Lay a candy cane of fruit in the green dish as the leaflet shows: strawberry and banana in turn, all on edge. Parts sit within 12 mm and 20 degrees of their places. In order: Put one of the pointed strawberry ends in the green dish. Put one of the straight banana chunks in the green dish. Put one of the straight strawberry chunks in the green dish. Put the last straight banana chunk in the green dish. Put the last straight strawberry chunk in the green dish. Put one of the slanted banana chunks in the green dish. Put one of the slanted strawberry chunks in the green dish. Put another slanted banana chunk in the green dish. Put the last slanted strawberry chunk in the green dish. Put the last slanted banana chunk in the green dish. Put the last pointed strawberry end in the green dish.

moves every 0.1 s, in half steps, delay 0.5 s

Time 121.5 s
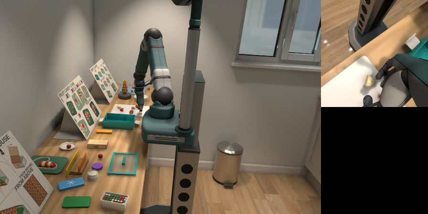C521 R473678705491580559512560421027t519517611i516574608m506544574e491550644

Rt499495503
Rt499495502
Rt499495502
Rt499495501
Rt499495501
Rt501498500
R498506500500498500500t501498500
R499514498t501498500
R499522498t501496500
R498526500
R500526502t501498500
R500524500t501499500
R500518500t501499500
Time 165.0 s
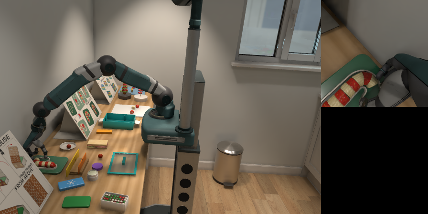C521 R367685534540591497409540488027t517518623i516575608m506544575e440578571

R524468522502496499500t501513492i501492497m500500497
R541468543502494499500t501518492i502486494
R559470563504492499500t500497500i499505501m500500501
R575472581505490497500
R583476593507490496500
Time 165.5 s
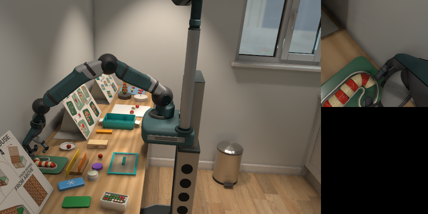C521 R366680534540591497409540488026t516517611i517572607m506544574e442575572

R584480600507490496500t500496501m500500501
R581482601507492496500
R581482603505494495500
R578484605505496495500
R574488606506498493500
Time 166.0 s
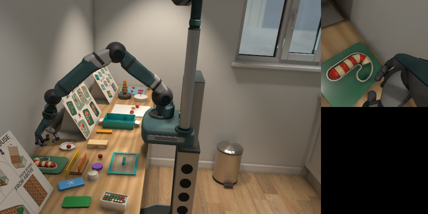C521 R379672547541591503410541484018t516524606i517571606m506544573e451561579

R572490607506500493500
R569492609506504493500
R569494611503506495500
R566496614503508495500
R563496615504512493500
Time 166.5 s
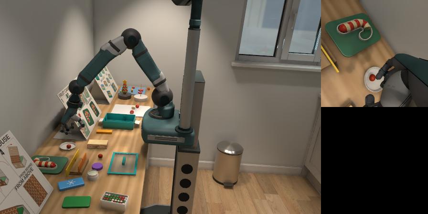C521 R402667575543590510412544480024t516520607i516574607m506544574e467547591

R561498617502514492500
R559502618501516494500
R558504622501518494500
R555506624501518494500
R553508623499518494500
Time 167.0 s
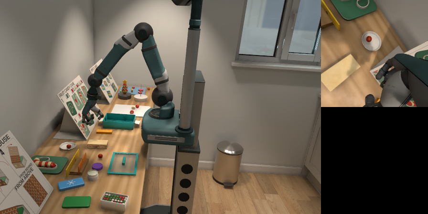C521 R421665603547587512414549486024t516520607i516574607m506544574e481540601

R551510625499520494500
R550510629499518496500
R548512628499516496500
R546516628499512496500
R542520629499510498500
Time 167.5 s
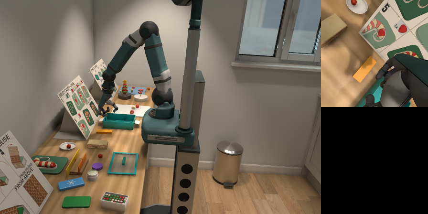C521 R437665634553584505415553500024t516520607i516574607m506544574e486539610

R541524631497508497500
R537528630497504497500
R532532618499502498500
R528532601498500500500
R518526572
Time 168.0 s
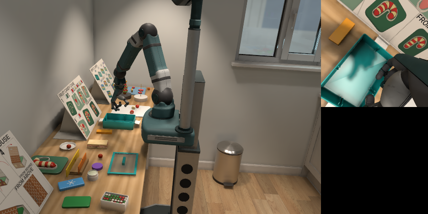C521 R450668666557582495419558512024t516520607i516574607m506544574e484543625

R510520545
R505510524
R502502509500500500500
R500500500
hold
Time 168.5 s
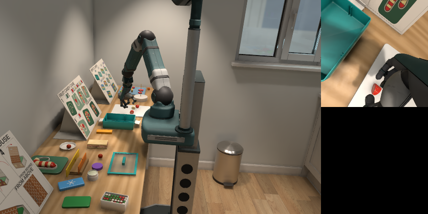C521 R459676698559580489421560514024t516520607i516574607m506544574e482555647

hold
hold
Rt503495508
hold
Rt502495507
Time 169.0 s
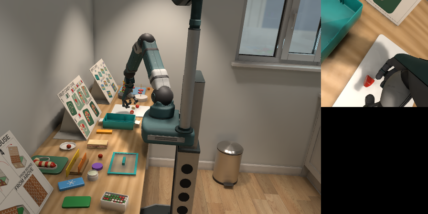C521 R461678704559580489421560514024t516520607i516574607m506544574e482559651

Rt500496506
Rt499496505
Rt499496504
Rt499495504
Rt499495503
Rt499495503
Rt499495502
Rt499495502
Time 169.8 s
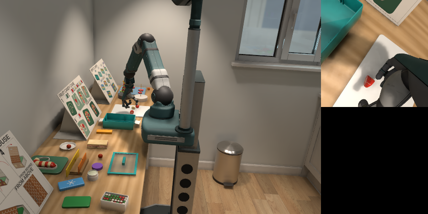C521 R460678704559580489421560514034t518510620i516574607m506544574e482558651

Rt499495501
R500500500500498500500t501498500
R500506498500494500500t501498500
R502514499500490500500t501498500
R502522499500492500500t501496500
R500526498
R500526500t501498500
R500524500t501499500
R500518500t501497500
R500510500t501498500
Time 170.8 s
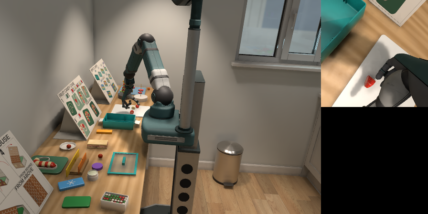C521 R461680704560580492421560510045t517499624i516574607m506544574e482559652

R500506500t501499500
R500502500
Rt500499500
Rt498498500
Rt497497499
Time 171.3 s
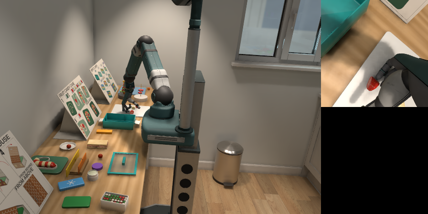C521 R461686703560580493421560509049t519495624i516574607m506544574e480562654

Rt495503500
Rt494511502
Rt495510502
Rt499510502
Rt501511502
Rt502511501
Rt502512501
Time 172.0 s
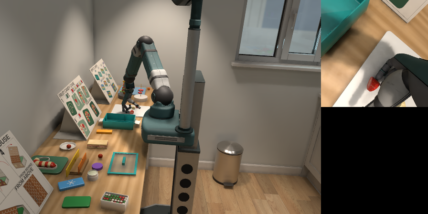C521 R461687703560580493421560509052t517492624i516574607m506544574e480562655

Rt501511501
Rt501510501
Rt501510500
Rt500512499
Rt500513499
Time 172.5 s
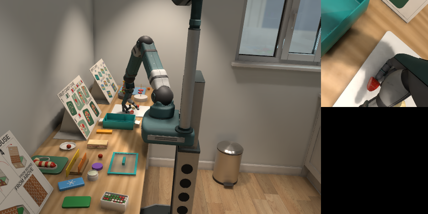C521 R461687703560580493421560509033t514511627i516574607m506544574e480562655

Rt500512498
Rt501512498
hold
Rt501508498
Rt501507498
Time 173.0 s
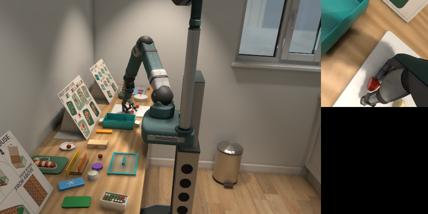C521 R461687703560580493421560509018t515526628i516574607m506544574e480562655

R500500500
R500492500
R500482500t501504498
R500466500i500498500
R500450498t501503499
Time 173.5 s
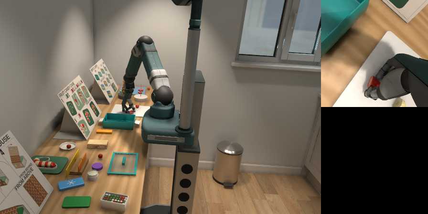C521 R461687703560580493421560509005t515539626i516574607m506544574e480562655

R499446485
R497450469500504500500
R490460438500508500500
R484468408500512500500
R480478382500514500500
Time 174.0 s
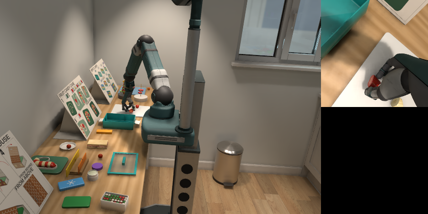C521 R461683704560580493421560509004t516541625i516576608m506544574e481560653

R476484367498512500500
R470488364498510500500
R468492365
R463492368
R459492369
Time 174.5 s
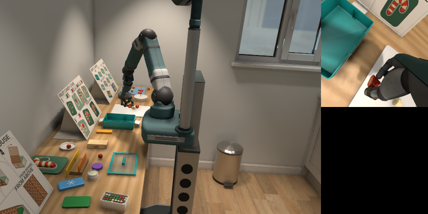C521 R459671690559580490421560514004t517540625i516576608m506544574e484550640

R454494370500498500500
R451496374500494500500
R445498376498492500500
R442498378500494500500
R438498379500494500500
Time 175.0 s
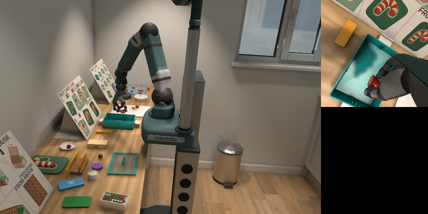C521 R451667654558580486422560519004t517540625i516576608m506544574e486541620

R433500382
R428502385
R424502386500502500500
R424504388500506500500
R419506389500510502500
